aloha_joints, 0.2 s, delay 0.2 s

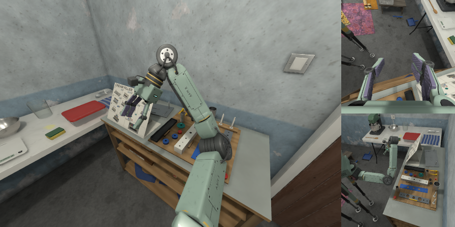R joints 41 83 -38 99 -55 115 -48, 614 75 1104, -22 57 -79, 84 53 15, 69. Torso joints 612. Base. Head -9 34. Camera 244 -13 1361, 82 -12 -55, -15 -99 0
[0.721, 1.442, -0.660, 1.728, -0.969, 2.010, -0.845, 0.57, 0.612, 0.000, 0.000, 0.000, -0.150, 0.588]

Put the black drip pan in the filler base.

[1.086, 1.669, -0.933, 1.797, -1.048, 1.930, -1.195, 0.57, 0.611, 0.000, 0.000, 0.000, -0.150, 0.588]
